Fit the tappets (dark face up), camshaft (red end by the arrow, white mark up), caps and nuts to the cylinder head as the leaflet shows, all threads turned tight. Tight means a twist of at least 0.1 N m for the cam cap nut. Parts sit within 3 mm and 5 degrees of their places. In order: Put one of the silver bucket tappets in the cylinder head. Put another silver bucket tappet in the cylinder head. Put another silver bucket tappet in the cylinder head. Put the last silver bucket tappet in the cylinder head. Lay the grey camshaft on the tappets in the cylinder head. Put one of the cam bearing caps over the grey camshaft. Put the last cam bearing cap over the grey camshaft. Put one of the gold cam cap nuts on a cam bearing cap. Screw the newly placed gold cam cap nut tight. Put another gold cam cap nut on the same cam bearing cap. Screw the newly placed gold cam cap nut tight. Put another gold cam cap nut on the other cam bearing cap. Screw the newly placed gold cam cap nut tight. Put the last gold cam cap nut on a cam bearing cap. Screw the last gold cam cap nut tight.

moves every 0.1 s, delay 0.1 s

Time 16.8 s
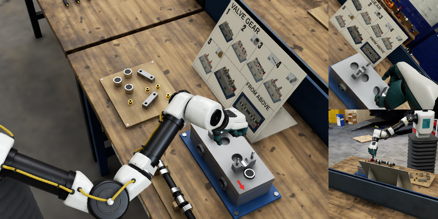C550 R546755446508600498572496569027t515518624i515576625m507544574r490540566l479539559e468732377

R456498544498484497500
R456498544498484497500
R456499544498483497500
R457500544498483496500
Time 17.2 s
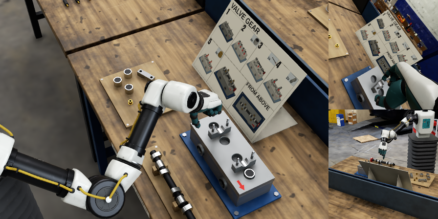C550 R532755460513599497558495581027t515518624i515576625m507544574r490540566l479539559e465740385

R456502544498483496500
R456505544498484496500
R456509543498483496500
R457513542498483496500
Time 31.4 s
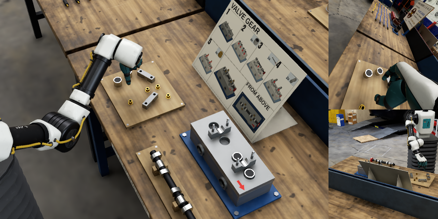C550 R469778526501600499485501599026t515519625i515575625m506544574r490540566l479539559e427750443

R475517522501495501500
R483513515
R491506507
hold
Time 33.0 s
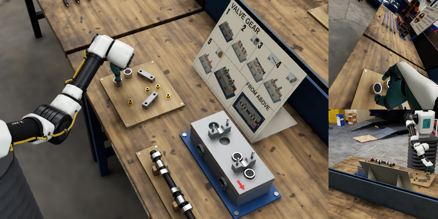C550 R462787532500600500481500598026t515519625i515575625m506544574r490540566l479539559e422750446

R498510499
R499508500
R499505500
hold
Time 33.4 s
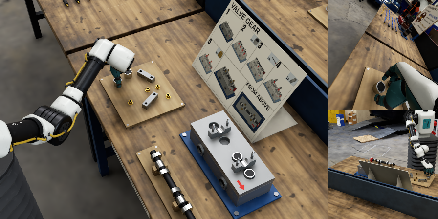C550 R461791532500600500480500598026t515519625i515575625m506544574r490540566l479539559e422750446

hold
Rt500506500i500496501
hold
Rt500506499i500495500
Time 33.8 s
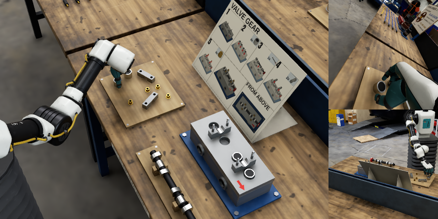C550 R461792532500600500480500598022t515521625i515574626m506544574r490540566l479539559e422750446

Rt500505500i500493500
Rt500505500i500493500
Ri500494500
Rt500503499i501495499
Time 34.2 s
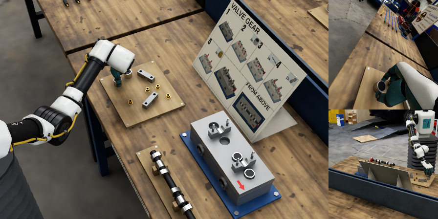C550 R461791532500600500480500598015t515526625i515569626m506544574r490540566l479539559e422750446

Rt501508497i502490497m500500498r500501498l500500499
Rt501514496i502485496m500500497r500500497l500500497
Rt501515496i502486496m500500497
Rt501516496i502486496m500500497r500500497
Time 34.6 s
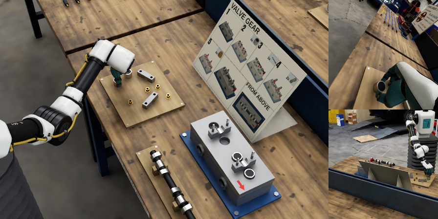C550 R461792532500600500480500598014t515526624i515567626m507544571r490540563l479539556e422750446

Ri502486496m500500497r500500497l501501498
Rt501515496m500500497l501501498
Rm500500497r500500497l501501498
Rm500500497l500500498
hold
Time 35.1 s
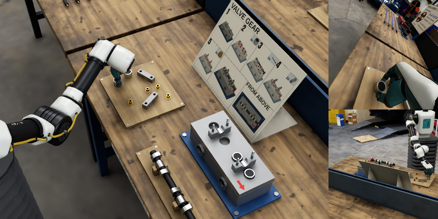C550 R461792532500600500480500598014t515527624i515567626m507544567r491540560l479541554e422750446

R499493499m500500497r499501498l500500498
R500485499500501500500
R504476495500502500500
R509470490500504500500m500501498r500501498l500501499
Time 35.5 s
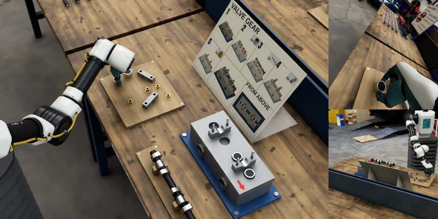C550 R462789532500600500481500598014t515527624i515567626m507544564r490541558l479541552e422750446

R519469482500508500500
R529470473500513500500
R537473466500516500500
R541474462500517500500r500502499
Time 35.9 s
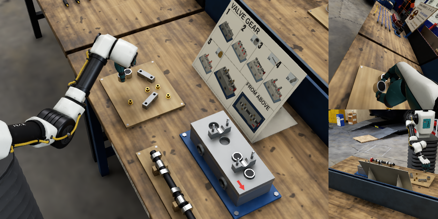C550 R470778524500600500493500600014t515527624i515567626m507545563r490542556l478541551e428752440

R541475463500517500500
R541475463499518500500
R540475463500518500500
R540475463500517500500
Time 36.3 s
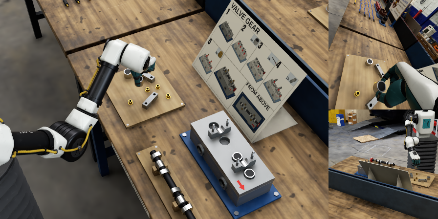C550 R487769510500600500517500599014t515527624i515567626m507545563r490543556l478542551e438753431

R541475462500517500500
R542474462500518500500
R542475462499518500500
R541477462499518500500
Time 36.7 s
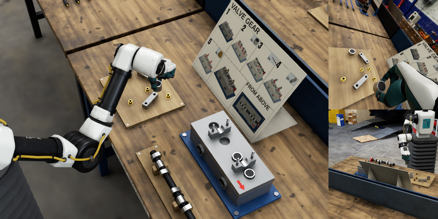C550 R503760496500600500539500592014t515527624i515567626m507545563r490543556l478542551e450750421

R542480462500518500500
R543484461500519499500
R544488460500519499500
R543492460500519500500
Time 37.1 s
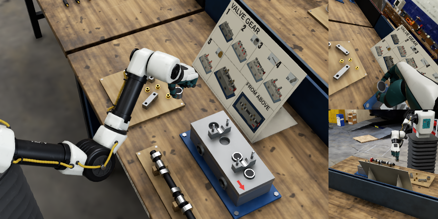C550 R520754481500600500560500580014t515527624i515567626m507545563r490543556l478542551e459744410

R543495460500519500500
R545497459500519499500
R544498460500518499500
R542501462500518499500
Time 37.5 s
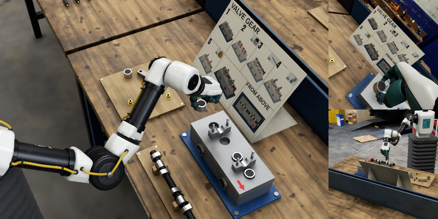C550 R535753468500600500576500565014t515527624i515567626m507545563r490543556l478542551e464740404

R535507468500516500500
R525516476499511500500
R514525485499507499500
R506530493
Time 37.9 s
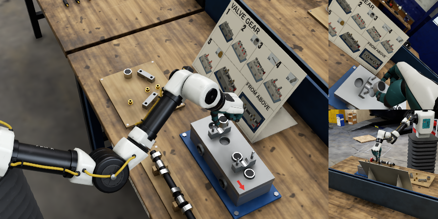C550 R551757455499600500588501547014t515527624i515567626m507545563r490543556l478542551e467736400

R500530497t502515496
R499525499
R498517500
hold
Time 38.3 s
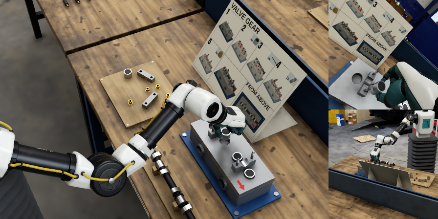C550 R552769454500600500589500545014t516527624i515567626m507545563r490543556l478542551e465740399

hold
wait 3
R499498499
R499500499
R499501499
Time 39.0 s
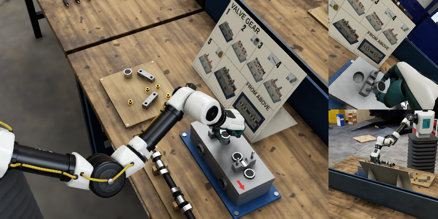C550 R552770454500600500589500545014t516527624i515567626m507545563r490543556l478542551e465740399

R499503499
R499503499
R498504499
R498503499
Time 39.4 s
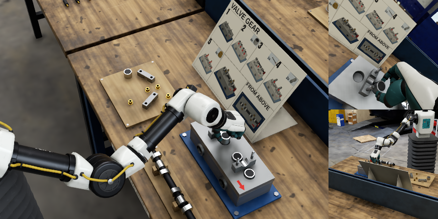C550 R552772453500600500589500546014t516527624i515567626m507545563r490543556l478542551e464740399

R498504500
R498504500
R498504500
R499502499
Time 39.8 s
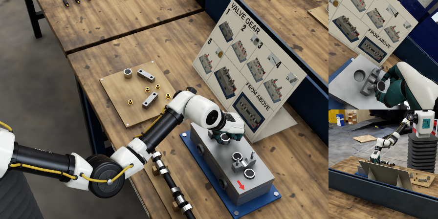C550 R552774453500600500589500546014t516527624i515567626m507545563r490543556l478542551e464741399

hold
hold
R498499499t500511497i501489497
Rt500504499i500496499
Rt500499500i500501500
